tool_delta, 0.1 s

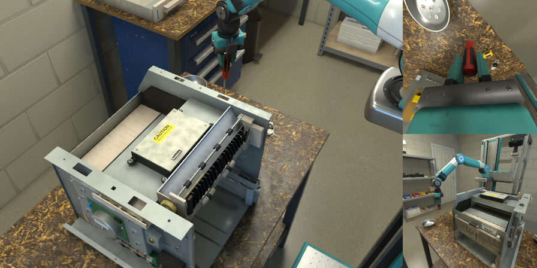R 84 761 1044, -1 100 2, 96 0 28, 27. Camera 941, 0 73 68, 100 0 0

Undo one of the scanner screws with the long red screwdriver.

R500499491500500500490
